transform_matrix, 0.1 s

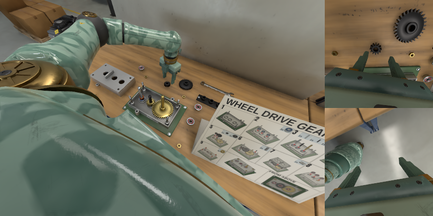R 120 -526 130, 0 -1 -100, 1 -100 1, 110. L 489 316 67, -3 0 -100, -12 -99 0, 58. Base. Head 40 60. Camera 107 43 536, 38 32 -87, 64 -77 0
right matrix: 1.000 0.007 -0.001 0.120 0.007 -1.000 -0.008 -0.526 -0.001 0.007 -1.000 0.130; gripper: 0.110
left matrix: 0.992 -0.124 -0.027 0.489 -0.123 -0.992 0.002 0.316 -0.027 0.001 -1.000 0.067; gripper: 0.058
base: 0.000 0.000 0.000
head: 0.699 1.050

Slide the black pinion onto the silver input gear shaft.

right matrix: 1.000 0.007 -0.001 0.120 0.007 -1.000 -0.008 -0.527 -0.001 0.008 -1.000 0.130
left matrix: 0.991 -0.131 -0.009 0.492 -0.131 -0.991 0.003 0.321 -0.009 -0.002 -1.000 0.056
